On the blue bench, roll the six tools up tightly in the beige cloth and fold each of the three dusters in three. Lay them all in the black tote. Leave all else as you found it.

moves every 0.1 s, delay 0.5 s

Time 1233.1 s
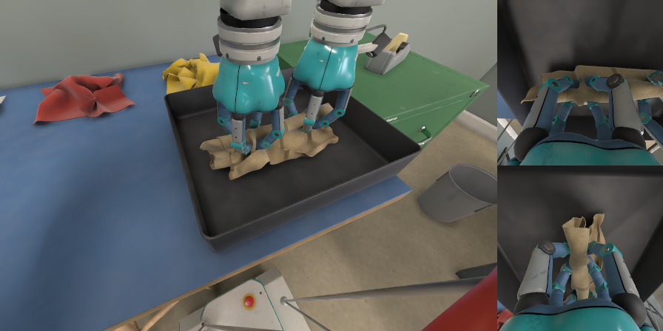C551 R527553316500600500465500406016t500485621i511500621m500514621r486500622e599491319 L500551303500600499535501594015t500518621i511500622m500489621r485500621e438490268 E474552

Rt500505498i488500494m500488494r513500494 Lt500496499i491500496m500508497r508500497
R500496500t500504498i489500494m500489494r512500494 L500496500t500494498i489500494m500510495r511500495
R500493501i490500495m500490495r511500495 L499493501t500492497i486500493m500513493r513500494
R500491502t500503499i491500496m500492496r509500496 L499491502t500493497m500512493
R499490502i492500496 L499490502t500496499i490500496m500508496r509500497
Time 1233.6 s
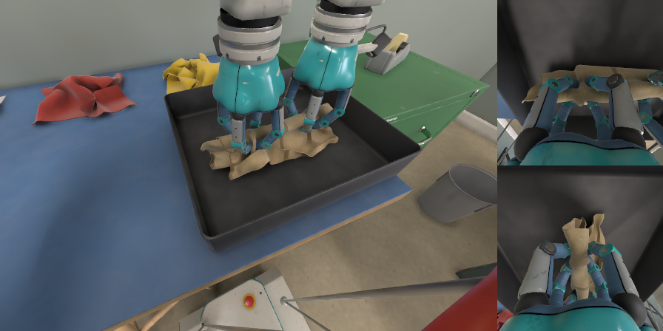C551 R527553316500600500465500406014t500486620i511500621m500513621r487500622e599491319 L500551303500600499535500594015t500518621i511500622m500489621r485500621e438490268 E474552

R499489502t500502500i493500497m500493497r508500497 L498490502t500495498i488500494m500510494r511500495
R499489502i494500497m500494497r507500497 L498489502i489500494m500510495
R499489502t500501500i495500498m500495498r506500498 L499489502t500496498i490500495m500509495r510500495
R500489502i496500499m500496499r505500499 L499490502t500494497i488500493m500511494r512500494
R500489502t500500501i497500499m500497499r504500499 L499490502t500493497i485500492m500513493r514500493
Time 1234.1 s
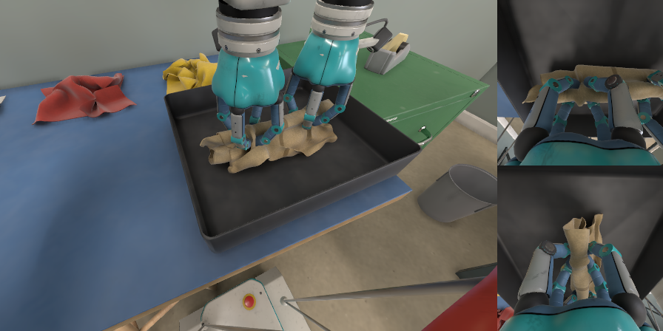C551 R527551316500600500465500406015t500485621i511500622m500513622r486500622e598489320 L500549304500600499535501594012t500516621i510500622m500490621r486500622e438488268 E474552

R499489502i497500499m500498499r503500499 L498489502t500491496i483500490m500515491r516500491
R499490502i497500499 L498490502t500490495i482500489m500517489r518500490
R500492501 L499492501t500489494i480500487m500519487r520500488
R500493501i497500499 L500493501
Ri498500499m500498499 Lm500519488r520500488
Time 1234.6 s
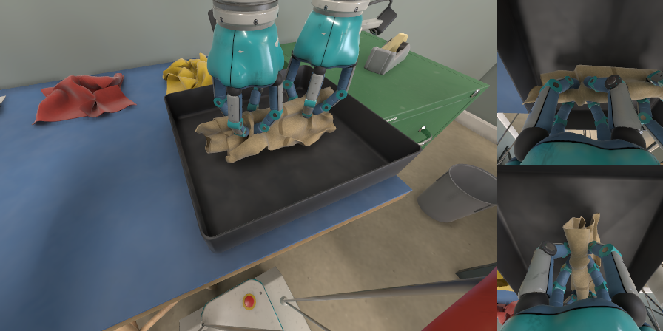C551 R526546318500600500465500406017t500484622i512500623m500514623r486500623e598487321 L499544306500600499535501594012t500516621i510500622m500490622r486500622e437485269 E474552

R500497500r503500499 L500497500
Rt500500499
hold
L500498499
Rt500501500i498500499
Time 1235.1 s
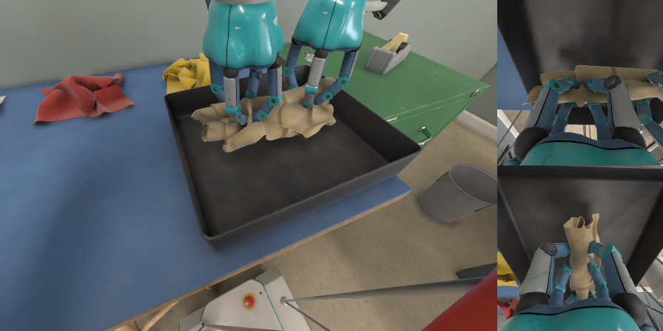C551 R526542319500600500465500406018t500484623i512500623m500515623r485500623e598485321 L498540307500600499535501594010t500515621i509500621m500491621r487500622e437483270 E474552

hold
hold
hold
hold
R500498501 L499498501
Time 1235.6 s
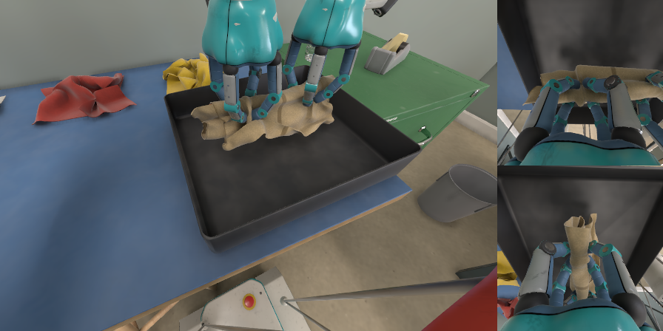C551 R526542319500600500465500406019t500483623i513500623m500516623r485500624e598485321 L498540307500600499535501594010t500514621i509500621m500491621r487500622e437483270 E474552

R498498504 L498498504
R496499507 L496499507
R496500509 L495499509
R496499510 L495499510
R496499509 L496499509
R495501509 L496501509
R495503508 L495503509
R496505507m500498500 L496505507
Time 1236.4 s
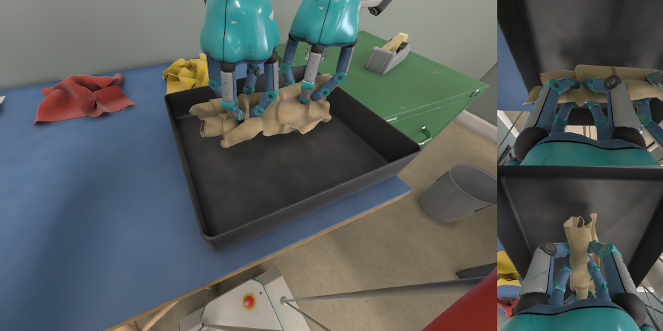C551 R524542322500600500465500406019t500483623i513500623m500516623r484500624e596485322 L497541310500600499535501594010t500514621i509500621m500491621r487500622e437483270 E474552

R497507505 L498507505
R499508501 L499508501
R501509498 L501508498e501509497
R503508495 L503508495
R504507492 L504507492
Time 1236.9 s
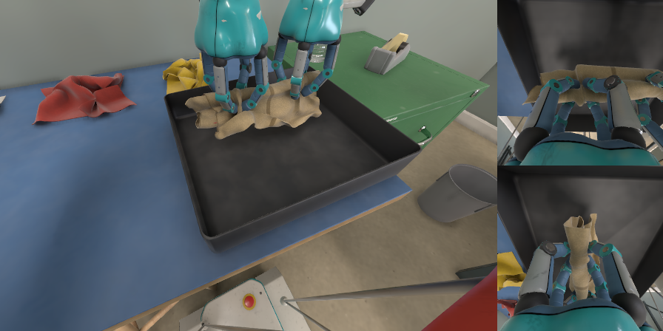C551 R522545328500600500465500406019t500483623i513500623m500516623r485500624e593486323 L494543315500600499535501594010t500514620i509500621m500491621r487500622e439483270 E474552

R504505491 L505505490
R505503490 L504503490
R505503490 L505502490
R505503490 L505503489
R505502489 L505502489
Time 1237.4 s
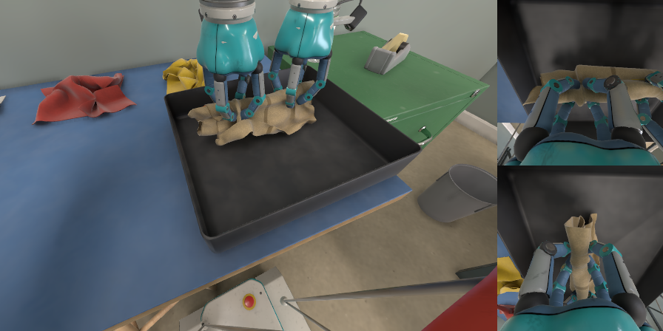C551 R522549327500600500465500406019t500483623i513500623m500516624r485500624e594489322 L495548315500600499535501594009t500514620i509500621m500491621r487500622e440487269 E474552

R505502489 L505501489
R506502489 L505501489
R506501489 L505501489
R505500490 L504500490
R504500491 L504499490
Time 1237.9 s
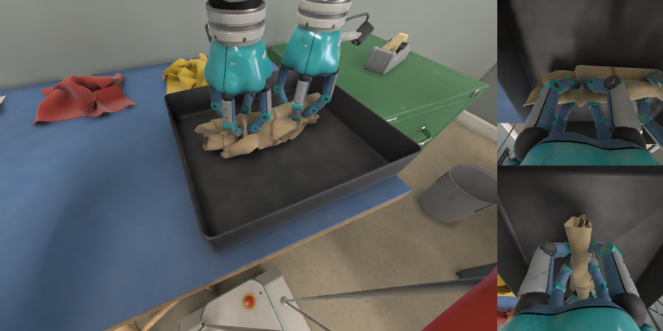C551 R525553321500600500465500406019t500483623i513500623m500516624r485500624e596490320 L497551309500600499535501594009t500514620i509500621m500491621r487500622e439489268 E474552

R504500493 L503499492
R503500495 L502499495
R502500497 L501499497
R501499498
hold
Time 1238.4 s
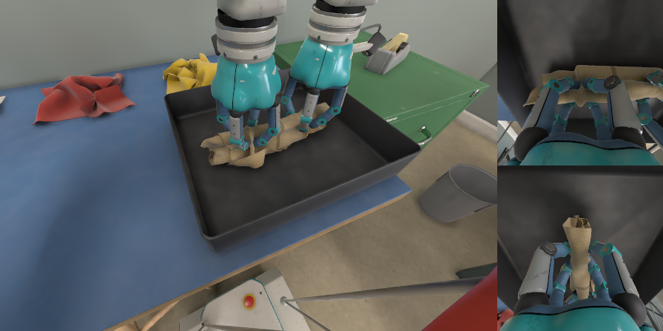C551 R527554316500600500465500406019t500483623i513500623m500516624r485500624e598491319 L499552304500600499535501594009t500514620i509500621m500491621r487500622e438491268 E474552

hold
R501499498 L501499498
R502500496 L502499496
R504500493 L503500493
R504501491i497500499 L504501492
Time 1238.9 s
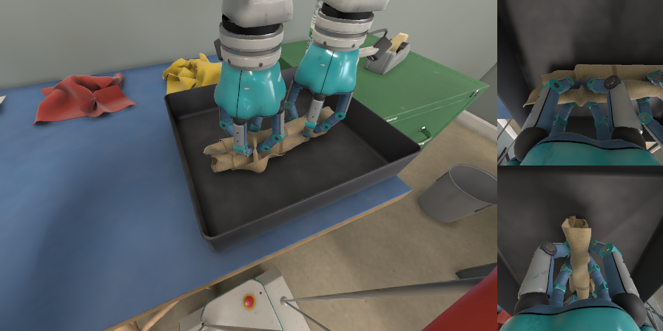C551 R528554315500600500465500406019t500483623i513500623m500516624r485500624e599491319 L500552302500600499535501594009t500514620i509500621m500491621r487500622e438491267 E474552

R504501492 L504501491
R504501492 L504501491t500491496i481500489r519500489
R505501491 L504501491t500491495i481500488
R505501490 L504502490i480500488r520500488
R505500490 L505501490
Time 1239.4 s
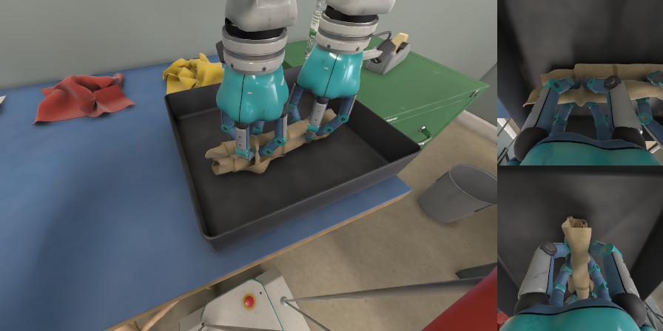C551 R529555312500600500465500406019t500483623i514500623m500516624r485500624e600492318 L501553300500600500535500594009t500514620i509500621m500491621r487500621e438492267 E474552

R505501491 L505501490
R505501491 L505502490
R505501490m500496498 L505502489t500490495
R505501490 L505501490
R504501491 L504502491
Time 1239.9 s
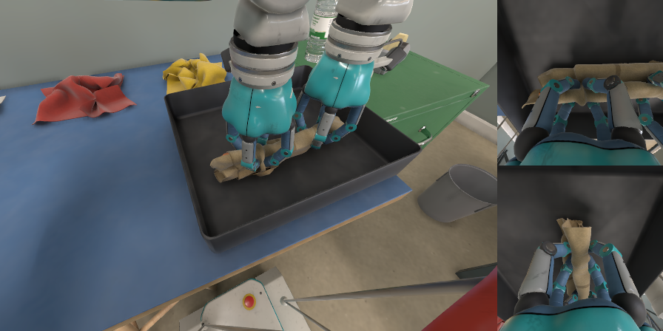C551 R531555308499600500465500406020t500483623i514500624m500517624r485500623e602492317 L503554296500600500535500594009t500514620i509500621m500491621r487500622e438493267 E474552

R504501493 L503502492
R503501495 L503502493
hold
hold
hold
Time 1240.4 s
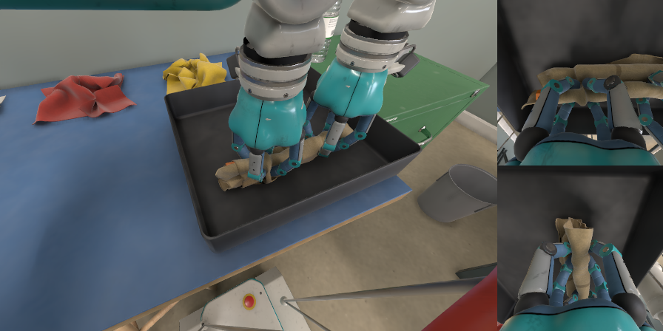C551 R533555304499600500465500406020t500484623i514500624m500517624r485500623e603493316 L505554292499600500535500594009t500514621i508500621m500492621r486500622e439493266 E474552

hold
hold
hold
hold
hold
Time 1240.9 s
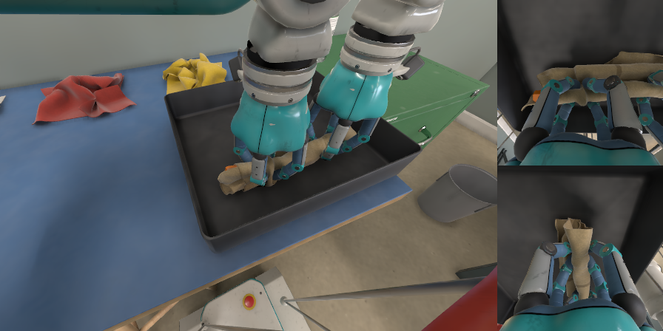C551 R533555303499600500465500406021t500484623i514500624m500517624r484500623e604493315 L505554291499600501535500594009t500514621i508500621m500492621r486500622e439494266 E474552

hold
hold
hold
hold
hold
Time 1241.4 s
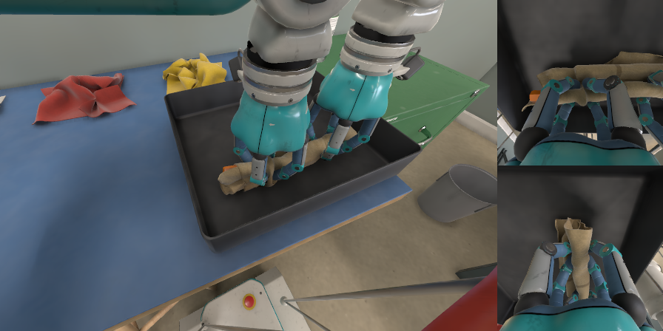C551 R533555303499600500465500406021t500484623i514500624m500517624r484500623e604493315 L505554291499600501535500594009t500514621i508500621m500492621r486500622e439494266 E474552

hold
hold
hold
hold
hold
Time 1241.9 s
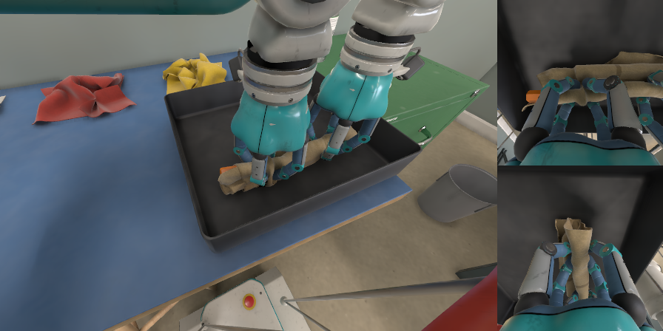C551 R533556303499600500465500406021t500484623i514500624m500517624r484500623e604493315 L505554291499600500535500594009t500514621i508500621m500492621r486500622e439494266 E474552

hold
hold
hold
hold
hold
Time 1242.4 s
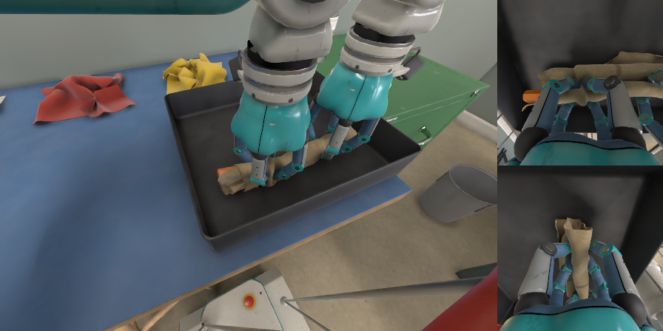C551 R533556303499600500465500406020t500484623i514500624m500517624r484500623e604493315 L506554291499600500535500594009t500514621i508500621m500492621r486500622e439494266 E474552

hold
hold
hold
hold
hold
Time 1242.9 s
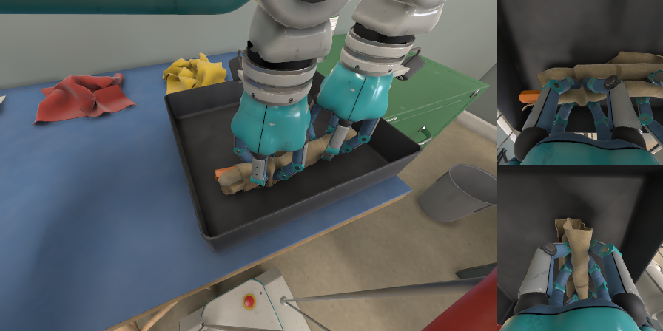C551 R533556303499600500465500406020t500484623i514500624m500517624r484500623e604493315 L506554291499600500535500594009t500514621i508500621m500492621r486500622e439494266 E474552

R501500498
hold
hold
hold
hold
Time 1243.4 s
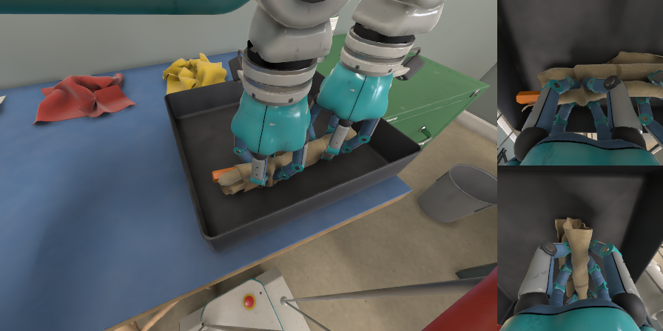C551 R533556303499600500465500406020t500483623i514500624m500517624r485500623e604493315 L506554291499600500535500594009t500514621i508500621m500492621r487500622e439494266 E474552

hold
hold
hold
hold
hold
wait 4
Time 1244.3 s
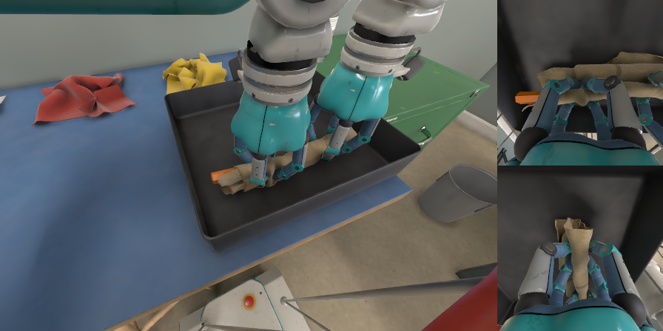C551 R533556303499600500465500406020t500483623i514500624m500517624r485500623e604493315 L506554291499600500535500594009t500514621i508500621m500492621r487500622e439494266 E474552

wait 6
Rt500498500i500500499m500499499r501500500 Lt500494496i485500491m500514491r516500490
Rt500487501i513500501m500511500r488500501 Lt500508501i505500499m500495499r498500498
Rt500475501i527500500m500524500r475500501 Lt500525503i529500503m500471503r476500502
Rt500474500i529500499m500527499r471500500 L501502498t500530502i537500502m500464502r468500501
Rr475500499 Lt500527501i539500502m500466501r470500501
Rr487500499 Lt500513499i528500498m500482499r483500499
Rr495500499 Lt500503500i510500499
Li499500500m500499500r498500500
hold
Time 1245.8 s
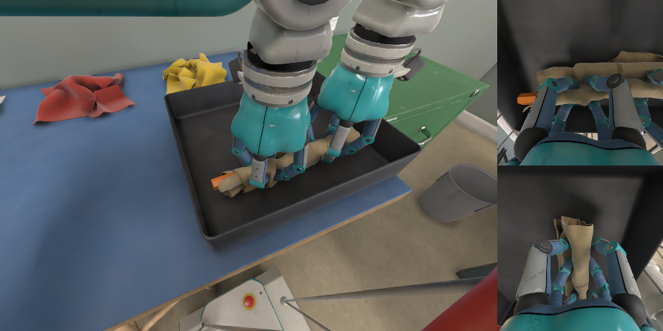C551 R533556303500600500465500406051t500466624i529500625m500530624r471500624e604493315 L506555290499600500535500594037t500529623i520500622m500478623r476500623e439494266 E474552

R500499500
hold
hold
R500499500
L500498500
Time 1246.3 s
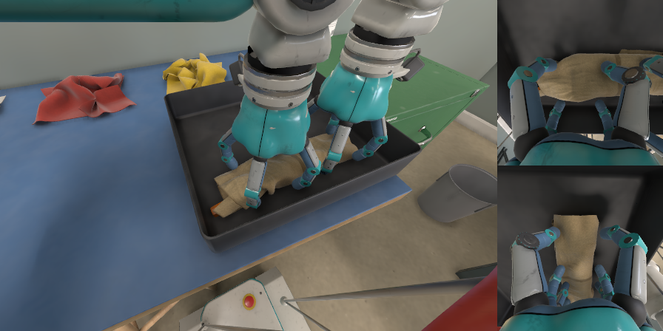C551 R533556303500600500465500406078t500454623i545500623m500545623r454500623e604493315 L506555291500600499535501594078t500546623i549500623m500454623r454500623e439494266 E474552

hold
hold
hold
R500499500
L500498500
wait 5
L500499500
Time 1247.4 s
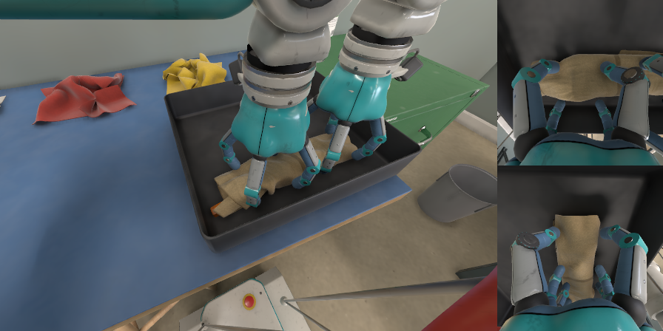C551 R533556303500600500465500406078t500454623i545500623m500545623r454500623e604493316 L506555291500600500535501594078t500546623i546500623m500455623r454500623e439494266 E474552

hold
R500499500
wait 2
R500494500 L500494499
R500489500 L499490499
R501483501 L499485500
R501480502 L498482500
R502479504 L494483499
R502480507 L490484500
R501482508 L489486500
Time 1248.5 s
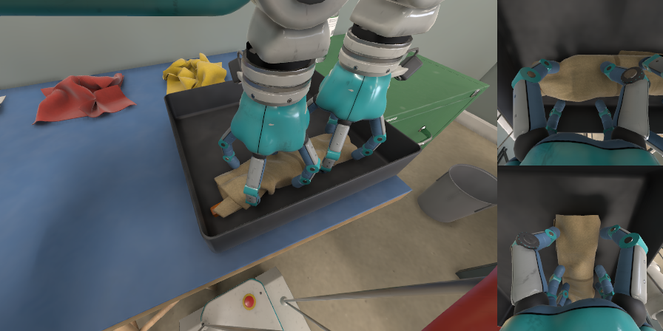C551 R533554304500600500465500406078t500454623i545500623m500545623r454500623e604492316 L505553291500600500535501594078t500546623i546500623m500455623r454500623e438493267 E474552

R501484509 L489489500
R501488507 L491492499
R501491504 L494494499
R501494502 L497497500
L499498500
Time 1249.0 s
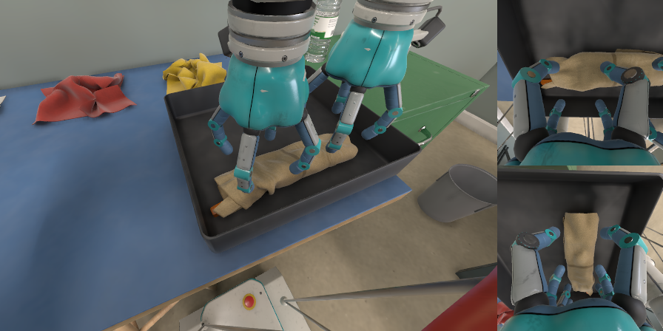C551 R534545306500600500465500406078t500454623i545500623m500545623r454500623e605485318 L502545291500600500535500594078t500546623i546500623m500455623r454500623e434489268 E474552

hold
hold
Lt500509500i508500500m500491500r508500500
Lt500505501i506500500m500493500r504500502
R500499499 Lt500514498i510500499m500490499r504500501
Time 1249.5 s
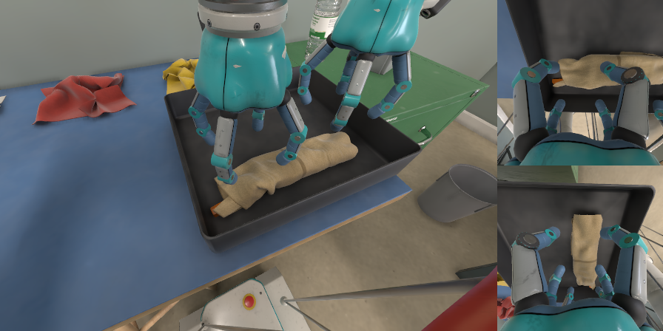C551 R534540309500600500465500406078t500454623i545500623m500545623r454500623e606482318 L498542291500600500535500594078t500546623i546500623m500455623r454500623e431488268 E474552

Lt500515497i510500499m500490499r509500499
Lt500515497i510500499m500491499r509500499
Lt500514496i510500498m500493499r509500499
Lt500513496i510500498m500494499r509500498
Lt500511496i510500498r509500498
Lt500508497i509500497m500496500r509500498
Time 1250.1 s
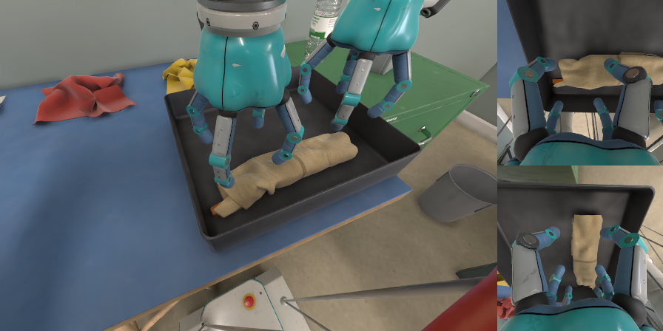C551 R534540309500600500465500406078t500454623i545500623m500545623r454500623e605482318 L498542291500600500535500594096t500556623i554500623m500446623r458500624e431488268 E474552

Lt500506498i509500497m500497500r509500497
Lt500505498i509500496m500497500r509500497
Lt500504499i509500496m500497500r509500497
Lt500504498i508500496m500497500r508500496
L500501502500503500500t500504498m500497500r508500496
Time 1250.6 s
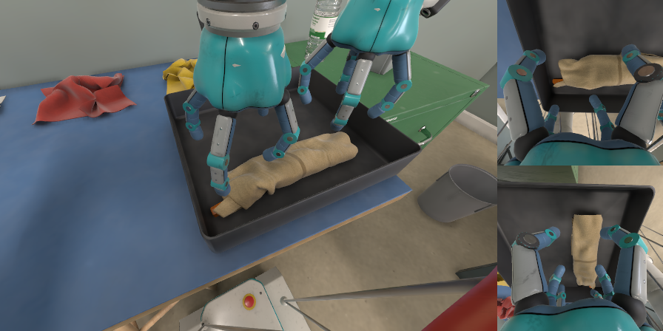C551 R534540309500600500465500406078t500454623i545500623m500545623r454500623e605482318 L498542291500600500535500594126t500577617i569500621m500436622r472500622e431488268 E474552

L501503505500506500500t500504498i504500499m500497500r508500496
L501504507500509500500t500504498i503500499m500497500r508500496
L501505508500510500500t500504498i503500499m500496499r507500495
L501504507500508500500t500504498i504500499m500496499r507500495
L501502505501506500500t500503498i503500499m500496499r507500495
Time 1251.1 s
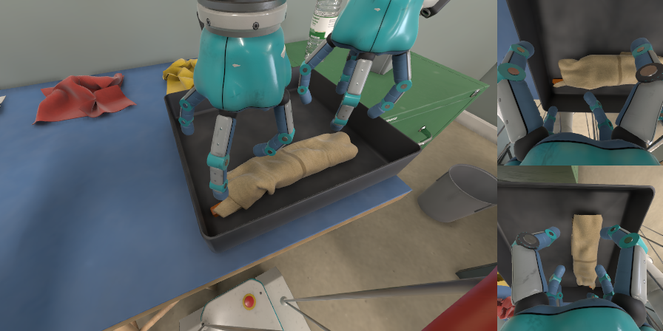C551 R534540309500600500465500406078t500454623i545500623m500545623r454500623e605482318 L498542292500600500536500593126t500585614i581500615m500431622r485500617e431488268 E474552

L500501502501504500500t500503497i504500498m500496499r507500494
Lt500503497i504500497m500497499r506500494
L500499499t500504497m500497499r506500494
Lt500505496i503500498m500497499r506500494
Lm500497499r506500494
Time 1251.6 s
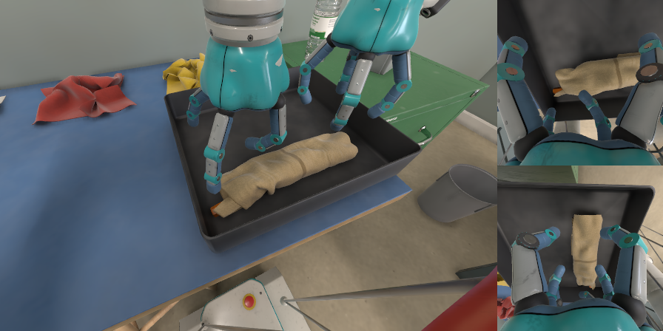C551 R534540309500600500465500406078t500454623i545500623m500545623r454500623e605482318 L499545296500600500550500586126t500591611i588500613m500425621r496500610e433487268 E474552

Lm500497498r505500493
Li503500498m500497498r505500493
Lm500497499r505500493
Lm500499500r504500493
Li503500498m500499500r504500493
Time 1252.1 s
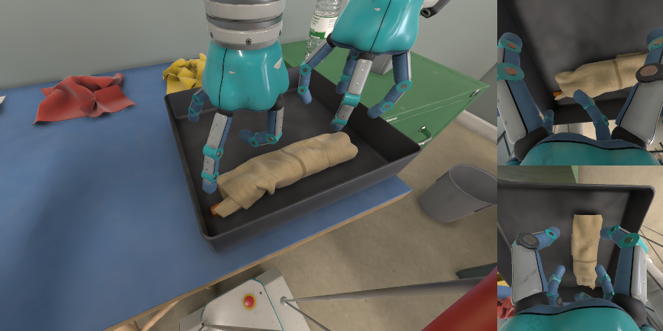C551 R534540309500600500465500406078t500454623i545500623m500545623r454500623e605482318 L499545296500600500552500586126t500597606i591500611m500420619r505500601e433487268 E474552

L500501499r504500493
L499504499r503500493
L498508498i503500498r503500493
L497511497r503500493e498510496
L497512498i502500498r503500494
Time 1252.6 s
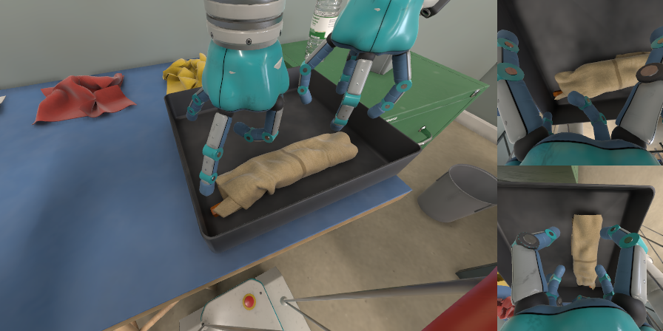C551 R534540309500600500465500406078t500454623i545500623m500545623r454500623e605482318 L499545296500600500552500586126t500597606i593500610m500417618r511500592e433487268 E474552

L498512498i501500499
L499512499
L500511499r500500499
L501508499
L501505499
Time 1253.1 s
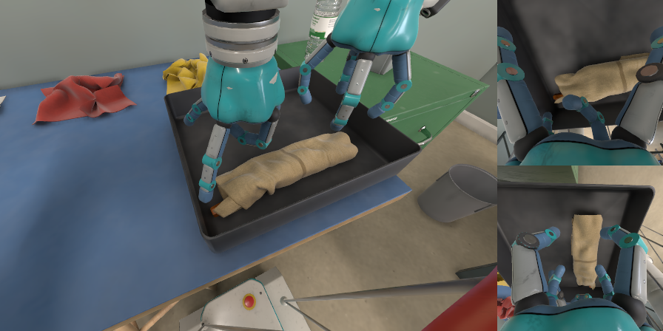C551 R534540309500600500465500406078t500454623i545500623m500545623r454500623e605482318 L498550295500600500552500586126t500597606i597500607m500416618r516500582e432491267 E474552

hold
hold
hold
L500500500
hold
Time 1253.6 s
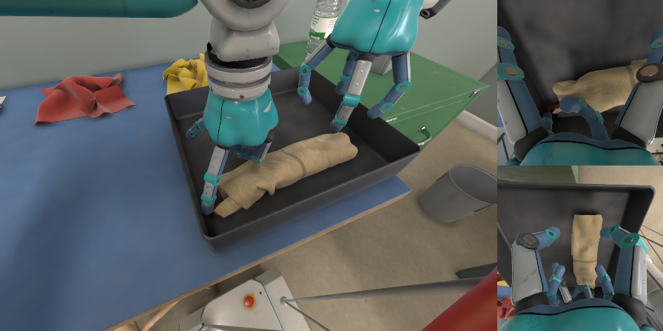C551 R534540309500600500465500406078t500454623i545500623m500545623r454500623e605482318 L497557295500600500552500586126t500597606i598500607m500416618r517500579e432494266 E474552

L500501499
L500501499
L500501499
L500501500
L500501500
hold
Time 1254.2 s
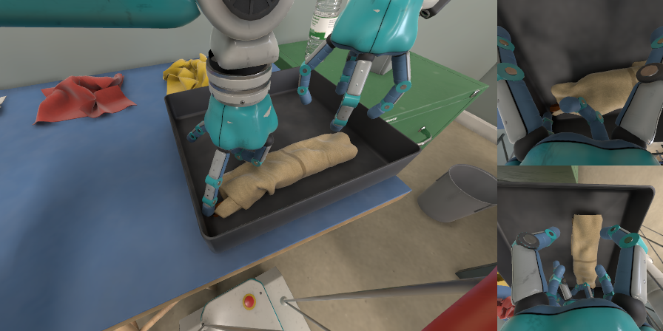C551 R534540309500600500465500406078t500454623i545500623m500545623r454500623e605482318 L497557295500600500552500586126t500597606i598500607m500416618r517500579e432494266 E474552

Lm500502501
L501499499
Lm500503502
Lm500503502
hold
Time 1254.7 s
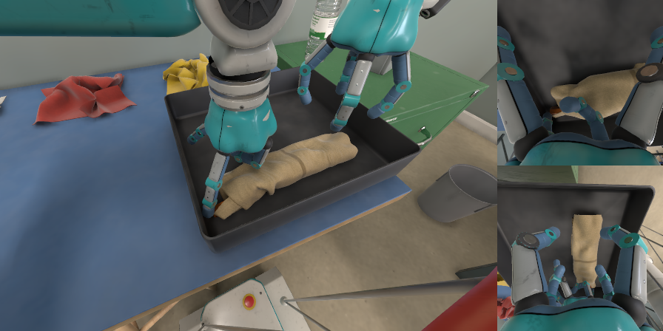C551 R534540309500600500465500406078t500454623i545500623m500545623r454500623e605482318 L497558295500600500551500586126t500597606i598500607m500416617r517500579e432495266 E474552

Lm500502501
Lm500501500
Lm500500499
hold
hold
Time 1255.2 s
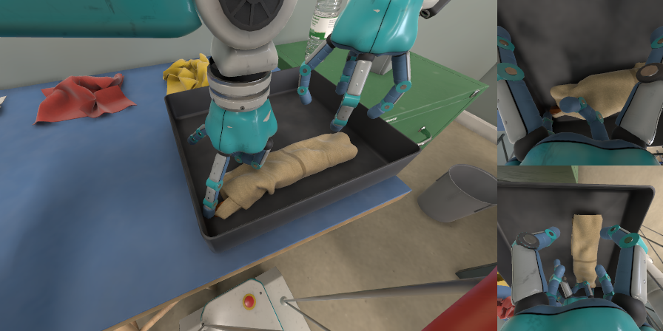C551 R534540309500600500465500406078t500454623i545500623m500545623r454500623e605482318 L497558295500600500552500586126t500597606i598500607m500417618r517500579e433495266 E474552

Lm500500501
hold
hold
hold
hold
L500500500m500501500
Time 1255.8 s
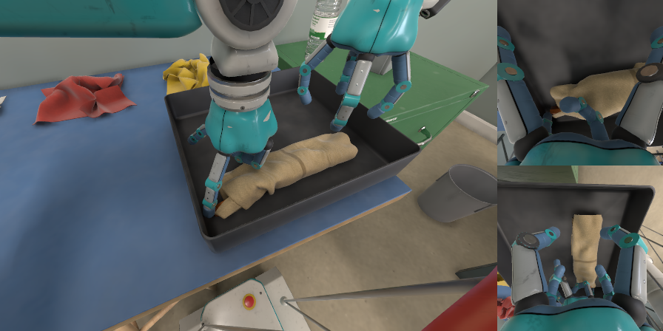C551 R534540309500600500465500406078t500454623i545500623m500545623r454500623e605482318 L497558295500600500552500586126t500597606i598500607m500416617r517500579e433495266 E474552

L500500501
L500501501
L501501502
L502501502m500502501
L503501502
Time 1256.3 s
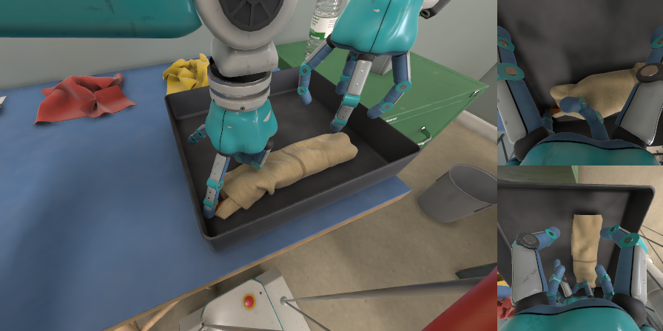C551 R534540309500600500465500406078t500454623i545500623m500545623r454500623e605482318 L497559295500600500551500586126t500597606i598500607m500416618r517500579e433495266 E474552

L504501501
L504500501m500501501
L504499502m500499500
L504499502
L504499501
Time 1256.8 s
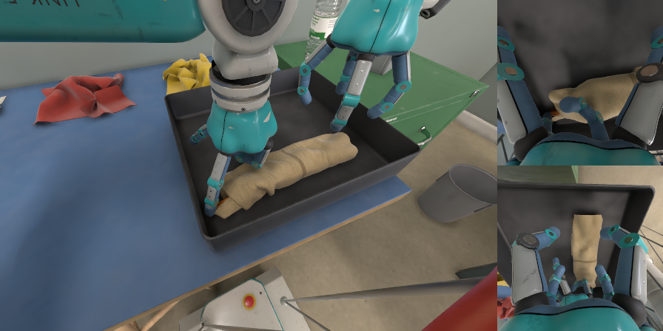C551 R534540309500600500465500406078t500454623i545500623m500545623r454500623e605482318 L498560296500600500552500586126t500597606i598500607m500417618r517500579e434495266 E474552

L503499501m500501501
L503499501m500501500
L503499501m500499499
L503499501m500498498
Lm500501500
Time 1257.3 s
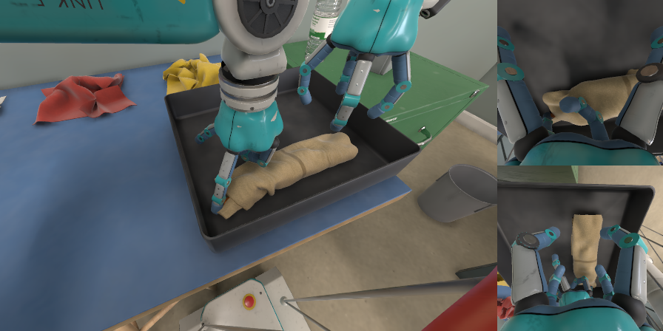C551 R534540309500600500465500406078t500454623i545500623m500545623r454500623e605482318 L500560297500600500552500586126t500597606i598500607m500416617r517500579e436495266 E474552

hold
hold
Lm500501501
hold
L501498499
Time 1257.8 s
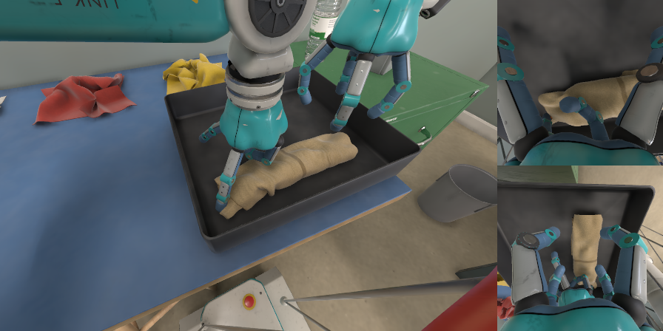C551 R534540309500600500465500406078t500454623i545500623m500545623r454500623e605482318 L501560298500600500552500586126t500597606i598500607m500415616r517500579e438495266 E474552

L501497498
L501496497
L501496497
L501497497
hold
hold
